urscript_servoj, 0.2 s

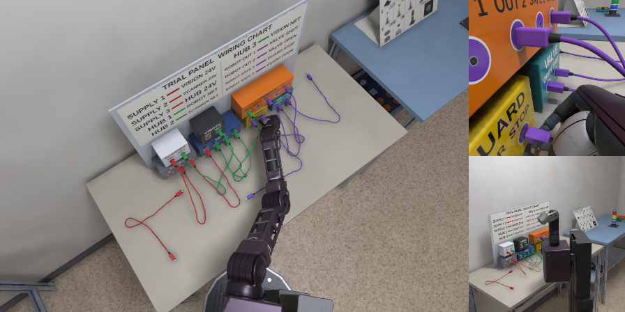R joints -27 49 76 56 18 -50 83, 78 -823 43, 50 -43 -75, -71 -70 -7, 3, tips 12 27 105, 13 49 106, 5 38 53, -8 34 49, -18 34 44. Torso joints 661. Base. Camera 85 -105 1322, 7 -38 -92, -99 -16 -1
servoj([-0.4637, 0.8581, 1.3336, 0.9744, 0.3225, -0.8763, 1.4456])
rq_move(244)
set_thumb([0.012, 0.027, 0.105])
set_index([0.013, 0.049, 0.106])
set_middle([0.005, 0.038, 0.053])
set_ring([-0.008, 0.034, 0.049])
set_little([-0.018, 0.034, 0.044])
set_torso([0.661])
set_base([0.000, 0.000, 0.0000])

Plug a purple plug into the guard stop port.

servoj([-0.4643, 0.8577, 1.3336, 0.9778, 0.3220, -0.8771, 1.4461])
rq_move(255)
set_thumb([0.013, 0.040, 0.101])
set_index([0.015, 0.036, 0.101])
set_ring([-0.008, 0.035, 0.048])
set_little([-0.018, 0.035, 0.043])
set_base([0.000, 0.000, 0.0004])
